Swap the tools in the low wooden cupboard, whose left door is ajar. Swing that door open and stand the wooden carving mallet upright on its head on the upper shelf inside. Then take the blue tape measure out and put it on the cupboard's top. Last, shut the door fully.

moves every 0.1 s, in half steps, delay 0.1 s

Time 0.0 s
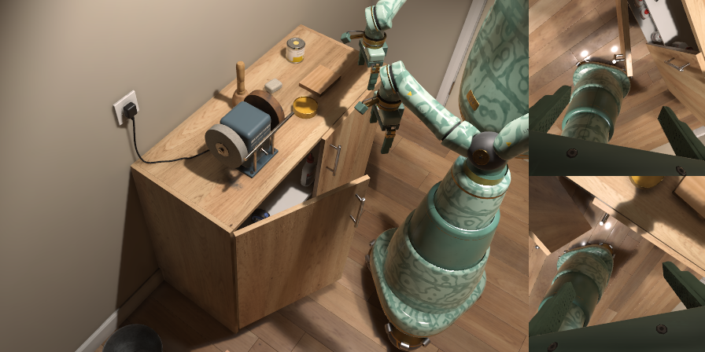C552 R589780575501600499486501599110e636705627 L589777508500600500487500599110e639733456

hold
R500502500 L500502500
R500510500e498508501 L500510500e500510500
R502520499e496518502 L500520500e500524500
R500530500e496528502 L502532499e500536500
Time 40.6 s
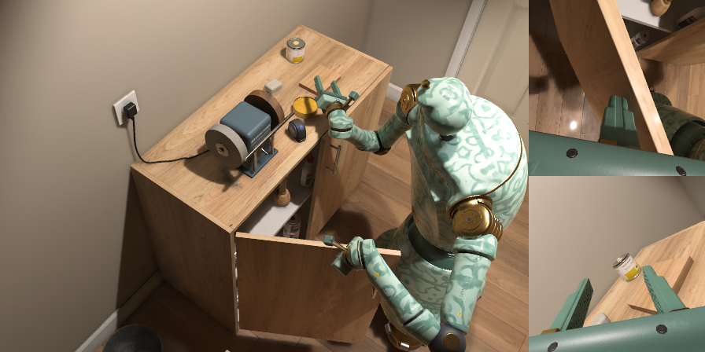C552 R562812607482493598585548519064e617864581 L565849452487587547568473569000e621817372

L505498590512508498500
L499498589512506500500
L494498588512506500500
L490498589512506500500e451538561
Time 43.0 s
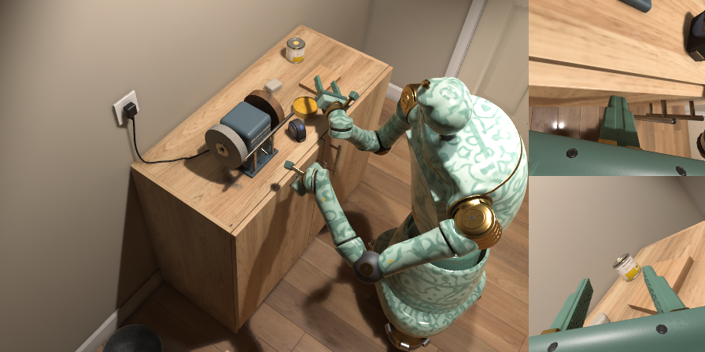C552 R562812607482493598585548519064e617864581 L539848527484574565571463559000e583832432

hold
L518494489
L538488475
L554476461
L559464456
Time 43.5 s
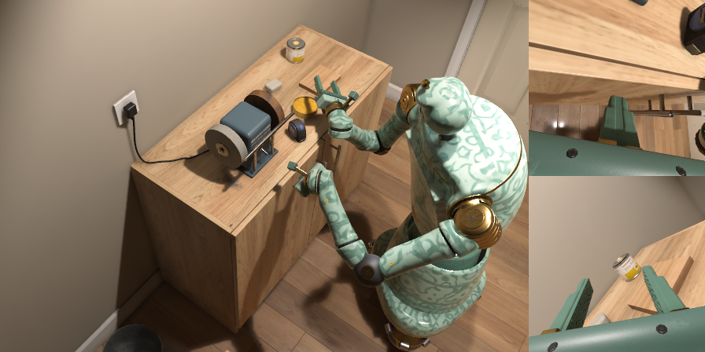C552 R562812607482493598585548519064e617864581 L542847524484574566571463560000e584832428

L552458461
L542460471500502500540
L529468479500502500540
L520478485500500500540
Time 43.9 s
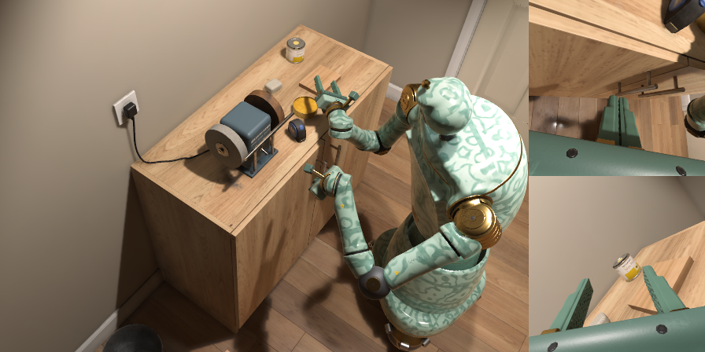C552 R562812607482493598585548519064e617864581 L553839516483573566571463559015e585830418

L511488492500500498520
hold
hold
hold
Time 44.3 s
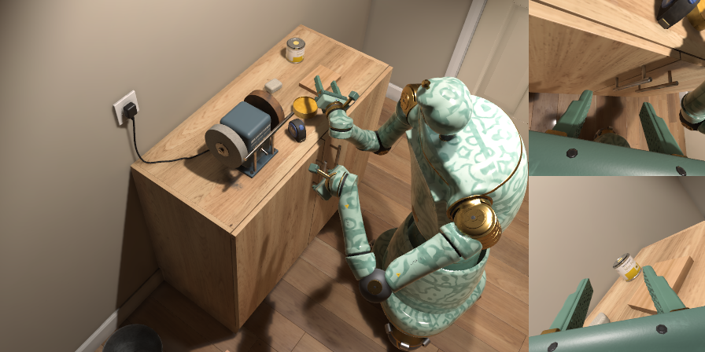C552 R562812607482493598585548519064e617864581 L556836514484574566571463559061e585828416

hold
hold
hold
hold
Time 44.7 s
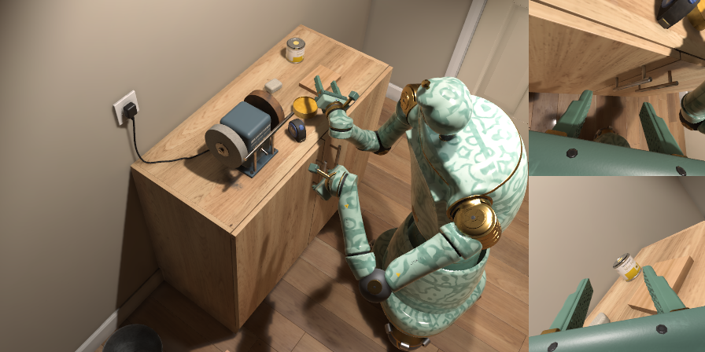C552 R562812607482493598585548519064e617864581 L556836514484574566571463559061e585828416

hold
hold
hold
hold
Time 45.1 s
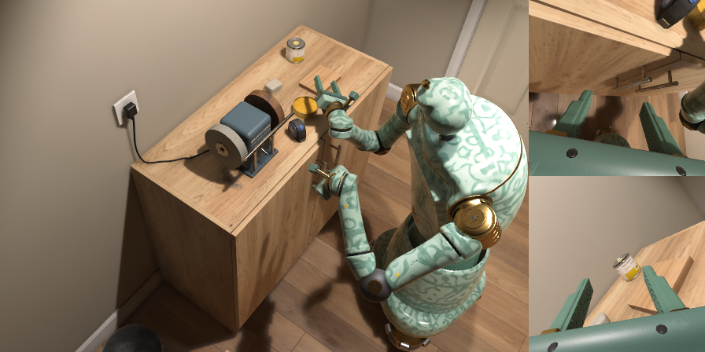C552 R562812607482493598585548519064e617864581 L556836514484574566571463559061e585828416

done
